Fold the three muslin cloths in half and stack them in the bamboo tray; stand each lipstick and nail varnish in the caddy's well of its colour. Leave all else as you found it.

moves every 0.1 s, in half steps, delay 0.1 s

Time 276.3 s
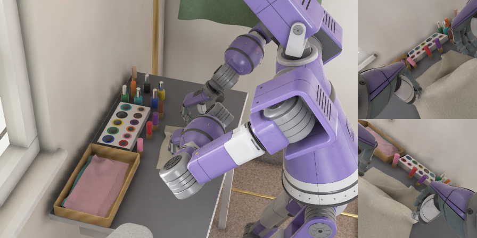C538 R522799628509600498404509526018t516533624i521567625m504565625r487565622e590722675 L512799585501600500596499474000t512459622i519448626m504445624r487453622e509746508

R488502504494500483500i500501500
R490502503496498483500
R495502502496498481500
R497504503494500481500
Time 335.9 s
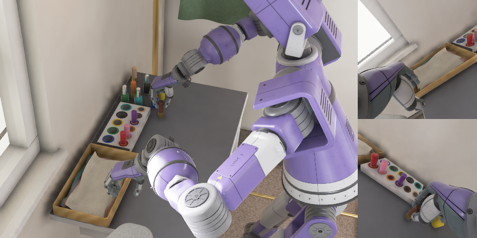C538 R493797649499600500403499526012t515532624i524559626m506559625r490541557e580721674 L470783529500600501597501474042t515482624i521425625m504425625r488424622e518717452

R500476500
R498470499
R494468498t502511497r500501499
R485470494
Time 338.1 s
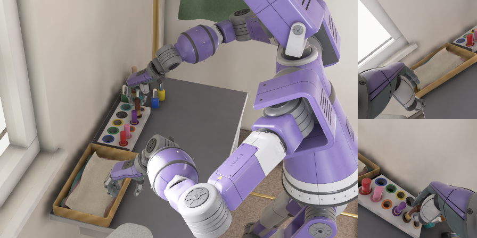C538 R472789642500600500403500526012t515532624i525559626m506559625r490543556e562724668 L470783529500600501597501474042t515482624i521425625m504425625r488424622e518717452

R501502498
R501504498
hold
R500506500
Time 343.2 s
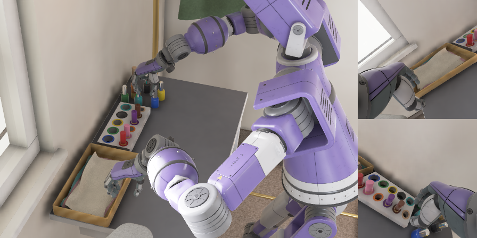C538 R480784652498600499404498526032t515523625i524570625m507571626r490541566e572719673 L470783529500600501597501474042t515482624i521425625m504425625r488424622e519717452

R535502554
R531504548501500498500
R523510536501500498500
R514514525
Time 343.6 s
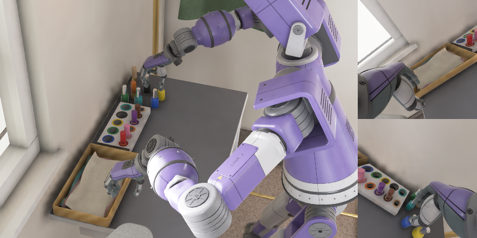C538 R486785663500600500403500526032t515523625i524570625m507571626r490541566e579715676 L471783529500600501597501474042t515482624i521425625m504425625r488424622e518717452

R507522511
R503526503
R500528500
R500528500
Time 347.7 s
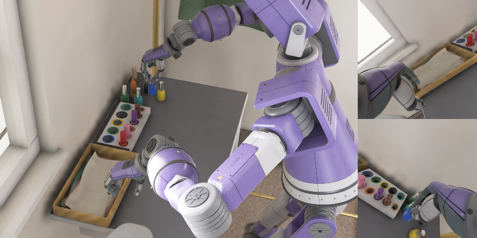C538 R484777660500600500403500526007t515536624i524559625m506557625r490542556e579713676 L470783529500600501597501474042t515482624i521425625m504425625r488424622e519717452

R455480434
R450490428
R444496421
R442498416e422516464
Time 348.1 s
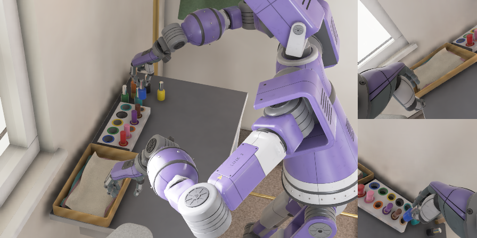C538 R475773646500600500403500526007t515536624i524559625m506557625r490542556e569716673 L471783529500600501597501474042t515482624i521425625m504425625r488424622e518717452

R443500414
R443500419
R444498417
R448502423
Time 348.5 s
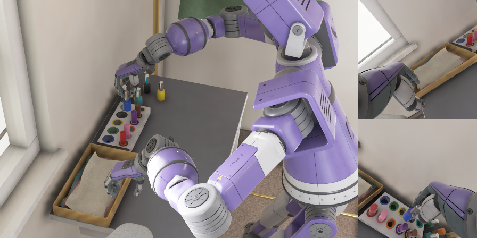C538 R463773629500600500403501526007t515536624i524559625m506557625r490542556e553719664 L470783529500600501597501474042t515482624i521425625m504425625r488424622e518717452

R452508428
R457516439e449508449
R463524450t499509497i499494498r499501499
R471530457t499510497m500495498
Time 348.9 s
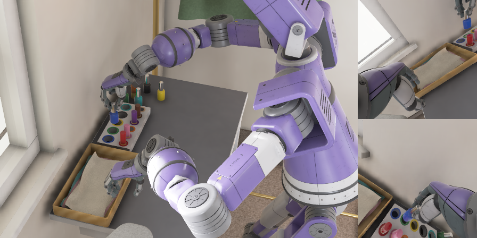C538 R453775615501600500403501526007t515536624i524559625m506557625r490542556e540722653 L470783529500600501597501474042t515482624i521425625m504425625r488424622e518717452

R482538469t500511497i499493498
R487540482i499494498m500494498
R494536493
R501532498
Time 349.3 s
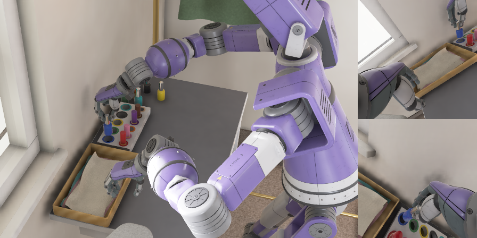C538 R450782609500600500403501526007t514536624i524558625m506557625r489543555e536725645 L470783529500600501597501474042t515482624i521425625m504425625r488424622e518717452

R500524500
R500514500
R500506500
hold
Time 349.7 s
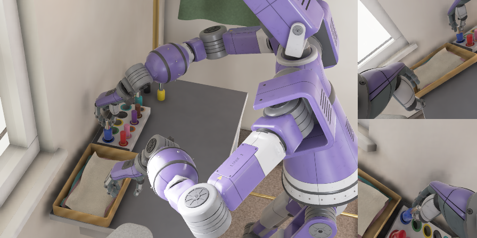C538 R449787609500600500403500526007t514536624i524558625m507557626r489543555e536728644 L470783529500600501597501474042t515482624i521425625m504425625r488424622e518717452

hold
R500500500
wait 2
R500500500
R499502502
R499504502
R499504502
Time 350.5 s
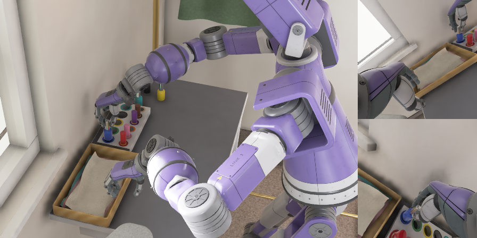C538 R449788609500600500403500526007t514536624i524558625m507557626r489543555e536728644 L470783529500600501597501474042t515482624i521425625m504425625r488424622e518717452

R500504500
R500504500
R500506500
R500506500
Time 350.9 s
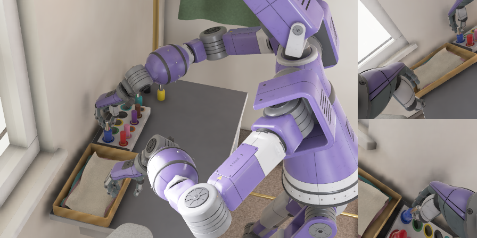C538 R449789609500600500403500526007t514536624i524558625m507557626r489543555e536729644 L470783529500600501597501474042t515482624i521425625m504425625r488424622e518717452

R502506501
R502508501502500501500
R500510500
R501512498502500501500
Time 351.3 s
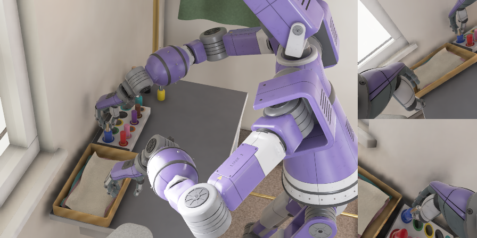C538 R450790609500600501403500526007t514536624i524558625m507557626r489543555e536729644 L470783529500600501597501474042t515482624i521425625m504425625r488424622e518717452

R501510498504500501500
R501512498
R501510498t502511496
R500508500
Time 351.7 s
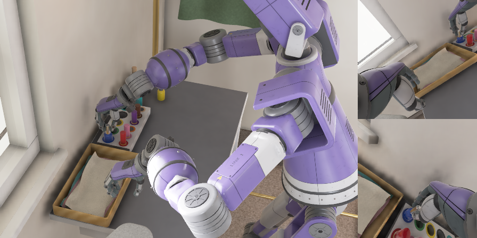C538 R450793609499600502403499526007t514536624i524558625m507557626r489543555e536730642 L470783529500600501597501474042t515482624i521425625m504425625r488424622e518717452

R500506500
R500506500
hold
R500502500
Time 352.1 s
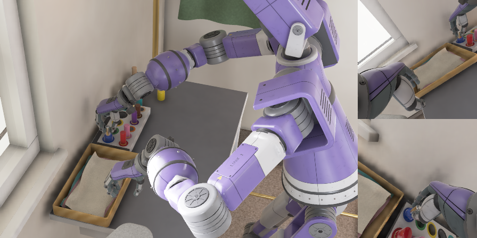C538 R450794609499600502403499526007t515536624i524558625m507557626r489543555e537731642 L470783529500600501597501474042t515482624i521425625m504425625r488424622e518717452

R500502500
hold
hold
R500502500
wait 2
Rt500506499i499497499m500497499
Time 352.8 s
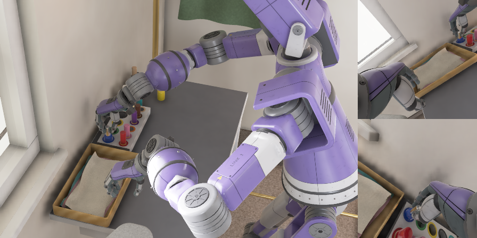C538 R450795609499600502403499526007t515536624i524558625m507557626r489543555e537731642 L470783529500600501597501474042t515482624i521425625m504425625r488424622e518717452

Rt500501500i500500501m500500501
Rt500499500i500501500m500501500
Rt500499500i500502500m500502500
Rt500498499i500502499m500503499
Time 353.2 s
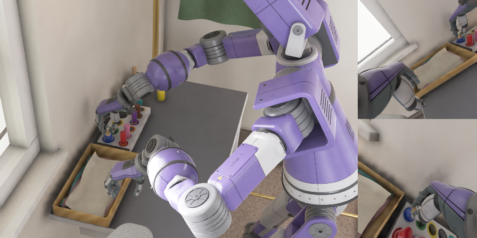C538 R450795609499600502403499526009t515534625i524559626m507557626r489543555e537731642 L471783529500600501597501474042t515482624i521425625m504425625r488424622e518717452

Rt500498500i500503500m500503500
Rt500492500i500508500m500510500r500498504
Rr501497506
Rr501498507
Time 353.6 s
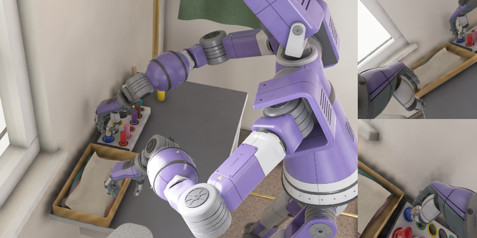C538 R450795609499600502403499526017t515531624i524563625m507562626r489543556e537731642 L470783529500600501597501474042t515482624i521425625m504425625r488424622e518717452

Rr500499506
Rr500500504
Rr500500503
hold
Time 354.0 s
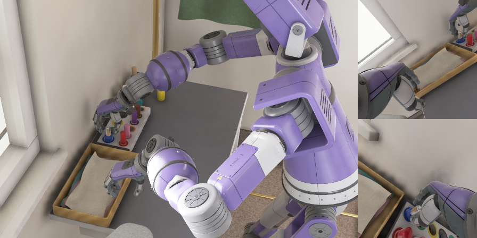C538 R450795609499600502403499526028t515526624i524568625m507569626r490540564e537731642 L470783529500600501597501474042t515482624i521425625m504425625r488424622e518717452

hold
R500496500e499492504
R500490500e498490506
R500480500e498488506
R500476500e500488506
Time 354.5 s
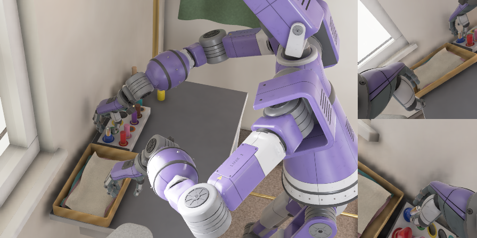C538 R450794609499600502403499526028t515525624i524568625m507569626r490541566e536730642 L470783529500600501597501474042t515482624i521425625m504425625r488424622e518717452

R500470500
R502470501
R502468505
R507472511
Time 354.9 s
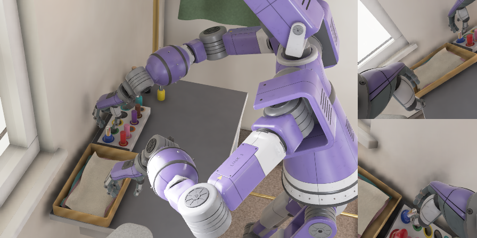C538 R450789609499600502403499526028t515525624i524568625m507569626r490541566e536728644 L470783529500600501597501474042t515482624i521425625m504425625r488424622e518717452

R517480523
R524486537
R533494553
R542500565
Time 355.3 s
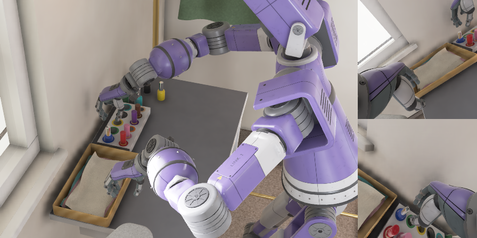C538 R453783614499600502403498526028t515525624i524568625m507569626r490541566e539726649 L470783529500600501597501474042t515482624i521425625m504425625r488424622e518717452

R547502573498500499500e555486557
R552500582e563480560
R559498593
R563500594
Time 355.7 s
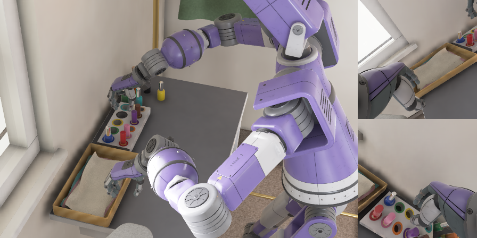C538 R462783629499600502403499526028t515525624i524568625m507569626r490541566e550723661 L470783529500600501597501474042t515482624i521425625m504425625r488424622e519717452

R564500597498500499500
R565502600
R562500596
R560500596e572466531
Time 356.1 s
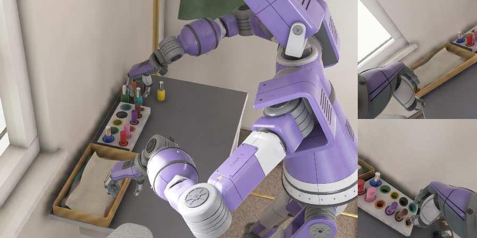C538 R473783646499600501403499526028t515525624i524568625m507569626r490541566e567720671 L470783529500600501597501474042t515482624i521425625m504425625r488424622e518717452

R557500588
R550500577498500499500
R543504568
R536504558
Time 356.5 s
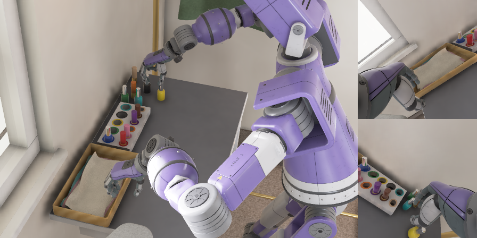C538 R487783667499600501403499526028t515525624i524568625m507569626r490541566e581713677 L470783529500600501597501474042t515482624i521425625m504425625r488424622e519717452

R529510543
R520516531
R511524517
R504530506
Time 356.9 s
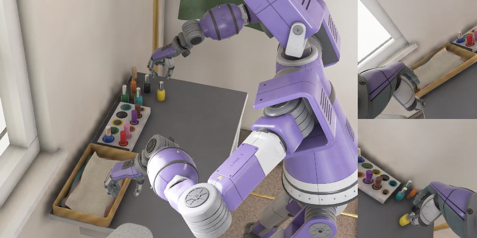C538 R493785677499600500403499526028t515525624i524568625m507569626r490541566e587711678 L471783529500600501597501474042t515482624i521425625m504425625r488424622e518717452

R500532500
R500530500
R500528500
R500526500
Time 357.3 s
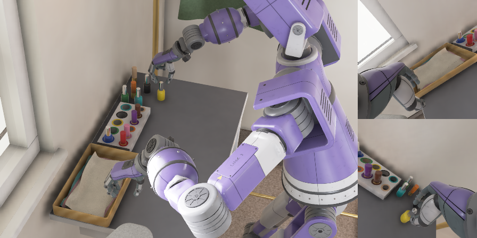C538 R493791677499600500403499526028t515525624i524568625m507569626r490541566e586714677 L470783529500600501597501474042t515482624i521425625m504425625r488424622e518717452

R498518499
R500510500
R502504501
hold
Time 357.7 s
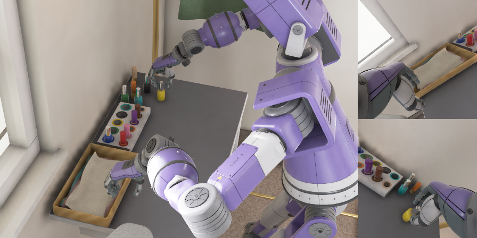C538 R493795677500600500403499526028t515525624i524568625m507569626r490541566e585716677 L470783529500600501597501474042t515482624i521425625m504425625r488424622e518717452

R500500500
hold
Rt500503500i500497500m500496500
Rt500505500i500495500m500494500
Rt500505500i500495500m500494500
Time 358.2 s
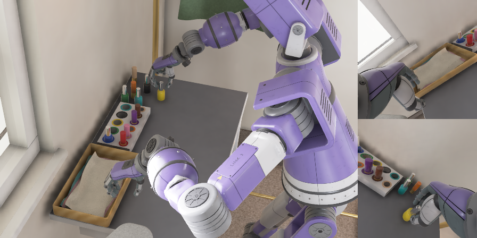C538 R493796677500600500403499526027t515526624i524568625m507568626r490541566e585716677 L470783529500600501597501474042t515482624i521425625m504425625r488424622e518717452

Rt500505500i500495500m500494500
Rt500504500i500495500m500494500
Rt500504500i500495500m500494500
Rt500505500i500495500m500494499
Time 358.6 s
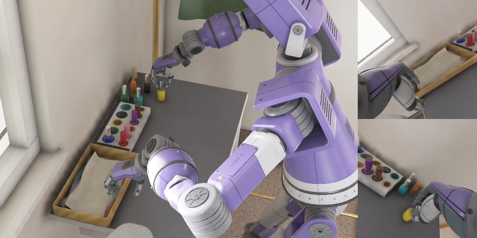C538 R493795677499600500403499526012t515532624i524560626m507559626r490541566e585716677 L470783529500600501597501474042t515482624i521425625m504425625r488424622e518717452

Rt500503500i499494500m500494499
Ri499498499m500498499
Rt500507497i499498498m499497498r500500499
Rt501512496i499497498m499496497r500500497
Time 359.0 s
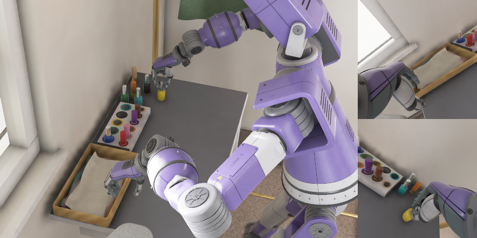C538 R493795677499600500403499526009t515533625i524557626m507556626r490541566e585716677 L470783529500600501597501474042t515482624i521425625m504425625r488424622e518717452

Rt501513495i499495498m499495497
Rt501511497r500500497
Ri499494498m500495498r500500497
Rt500510497
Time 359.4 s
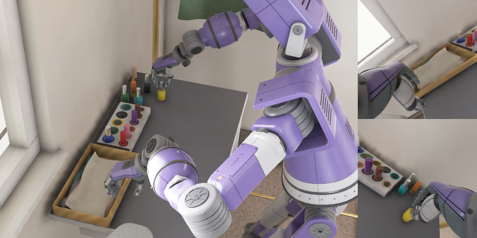C538 R493796677500600500403499526007t515535624i524558625m506556625r490541562e585716677 L470783529500600501597501474042t515482624i521425625m504425625r488424622e518717452

Rr500500497
hold
Rr500501497
R500496500
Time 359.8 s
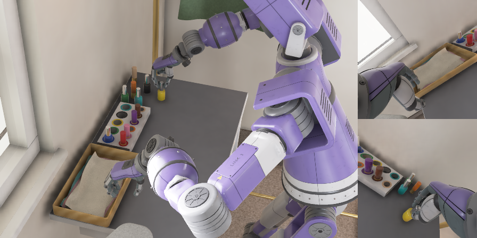C538 R493796677500600500403499526007t515535624i524558625m506556625r490541559e585716677 L470783529500600501597501474042t515482624i521425625m504425625r488424622e518717452

R500488500
R500478500r500501498
R500470500
R500460500
